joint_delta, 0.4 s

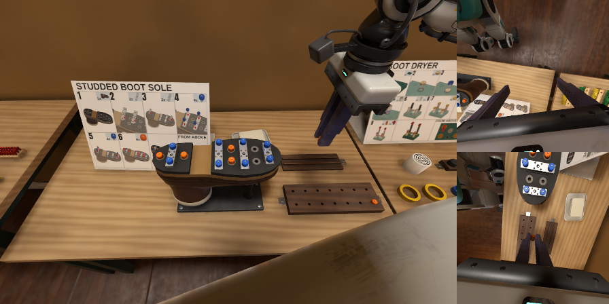R joints 107 73 -91 125 -78 100 -21, 349 -313 993, 0 -1 -100, 96 -28 0, 13. L joints -10 119 25 109 122 -93 29, 365 381 1088, 0 0 -100, 0 100 0, 128. Torso joints 343. Base. Head -18 52. Camera 141 -23 1305, 59 -19 -79, -31 -95 0

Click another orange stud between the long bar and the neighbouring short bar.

R502316501446524466628487 L500500500500500500500500 B500500500 E500500
